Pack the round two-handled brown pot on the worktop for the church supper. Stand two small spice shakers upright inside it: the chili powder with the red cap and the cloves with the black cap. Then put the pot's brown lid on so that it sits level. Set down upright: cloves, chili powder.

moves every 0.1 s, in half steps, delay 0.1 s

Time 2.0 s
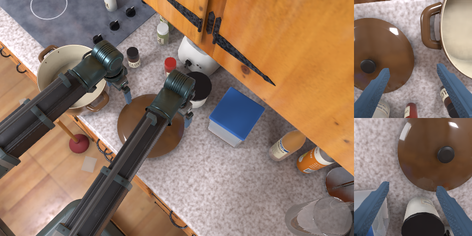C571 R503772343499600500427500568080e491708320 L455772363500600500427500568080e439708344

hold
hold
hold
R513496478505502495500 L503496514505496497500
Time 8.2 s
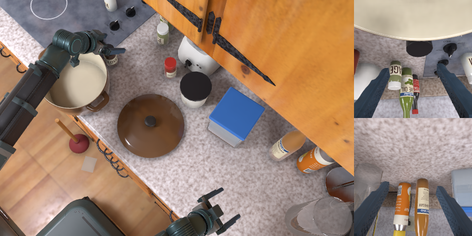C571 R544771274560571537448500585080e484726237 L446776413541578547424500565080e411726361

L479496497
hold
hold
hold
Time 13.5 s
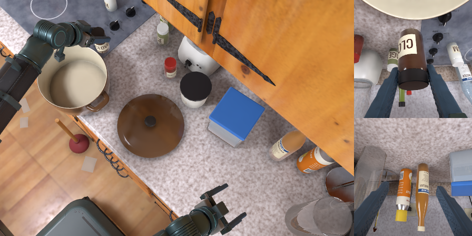C571 R543750274560571537448500585080e484705237 L439754407537578551419499559045e406705354

L443494414502474500500
L445494415502474500500
L452494426502476500500
L459496436502480500500
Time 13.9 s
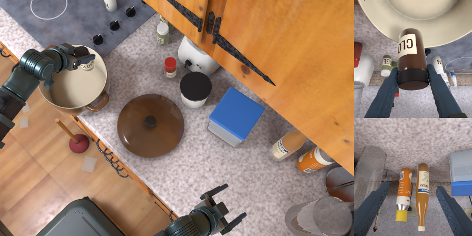C571 R544750274560571537448500585080e484705237 L427753388527577559409499542045e399705332

L467496451500484500500
L477496467500488500500
L487498483
hold
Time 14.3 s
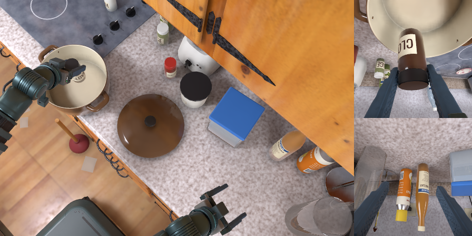C571 R543750274560571537448500585080e484705237 L421753379520576562405499532045e396705319

L498498499
hold
hold
R500504498e500508500 L500504498e500508500
R500518498e500520500 L500518498e500520500
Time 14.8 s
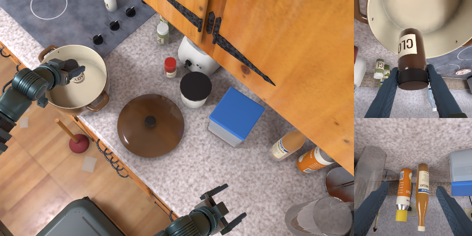C571 R544750274560571537448500585080e484705237 L421753379520576562405499532045e395705319

R500532498e500534500 L500532498e500534500
R498544499e502540501 L498544499e501540504
R498554499e507544502 L498554499e502544508
R500552500e505544503 L498552499e501544506
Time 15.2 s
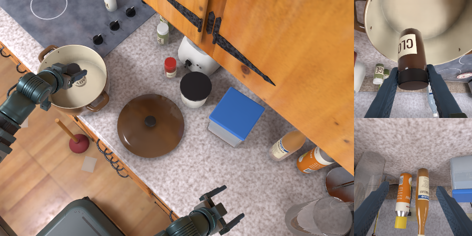C571 R543758274560571537448500585080e485712237 L421761379520577561405499532045e395712319

R500550500e504544501 L500550498e501544504
R498548499e500544500 L500548498e500544502
R498548499e500544500 L500548498e500544502
R498546499e500544500 L498546499e500544500
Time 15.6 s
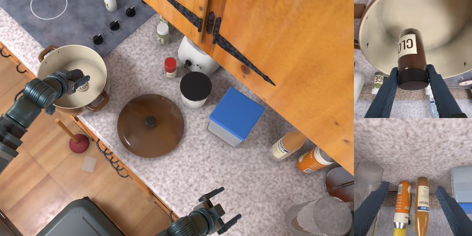C571 R544768274559572536448500585080e485722238 L421772379520577560405499532045e396722320

R500546498e500544500 L498546499e500544500
R500546498e500544500 L498546499e500544500
R500540498e497544497 L500540500e500544498
R498526499e495536495 L500528500e499536494
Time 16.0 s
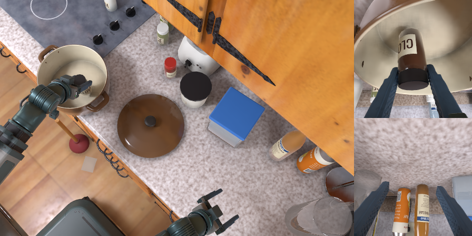C571 R544778274560572536448500585080e485732238 L421782379520577561405499532045e396732319

R498510499e497516497 Le499516496
hold
hold
hold
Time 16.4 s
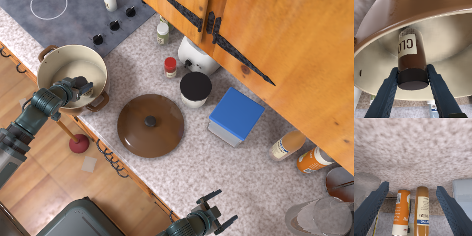C571 R544781274560571537448500585080e485736237 L421784379520576562405499532045e395736319

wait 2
R500500498 L498498499
L498500499
R498502499 L500502498
R498504499 L500504498
R500506498 L498506499
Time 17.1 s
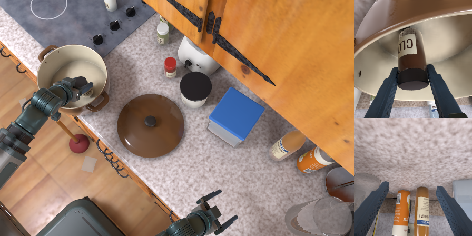C571 R544781274560571537448500585080e485737237 L421785379520576561405499532045e395737319

R500506498 L498506499
R498506500 L500506498
R498506500 L500506498
R500508498 L498506499
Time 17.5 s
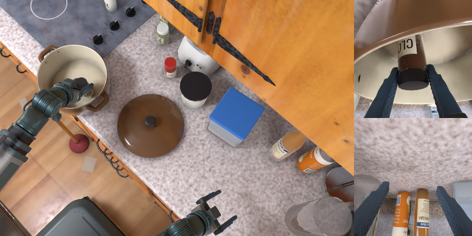C571 R544783274560571537448500585080e484739237 L421787379520576562405499532045e395739319

R500496498e500500500 L498496499e500500500
R499494502
hold
L500498500
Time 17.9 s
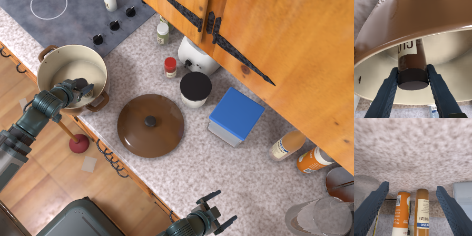C571 R544783274560571537448500585080e485739237 L421787379520576562405499532045e395739319

hold
L500498498500500500515
hold
hold
hold
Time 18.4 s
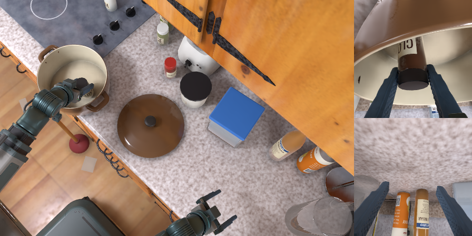C571 R544783274560571537448500585080e485739237 L421787379520576561405499532045e396739319

hold
hold
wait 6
R500494498 L500496500
R500484498e500486498 L500484500e500486500
